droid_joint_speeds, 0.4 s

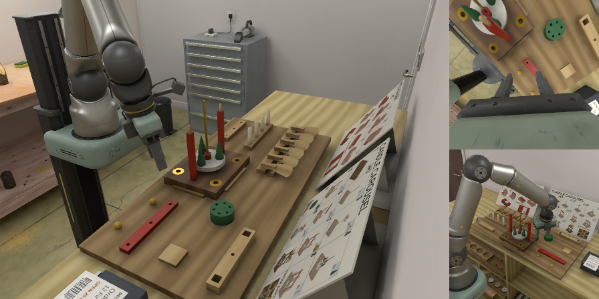R joints 26 18 -5 110 15 53 -95, 459 -193 1006, 9 16 -98, 82 -57 -2, 50. Torso joints 517. Base. Camera 903 -687 1381, -42 77 -48, 88 48 -1

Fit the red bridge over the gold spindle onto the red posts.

[0.07, 0.23, 0.05, -0.17, -0.24, 0.00, -0.54, 0.55, 0.000, 0.000, 0.000, 0.000]
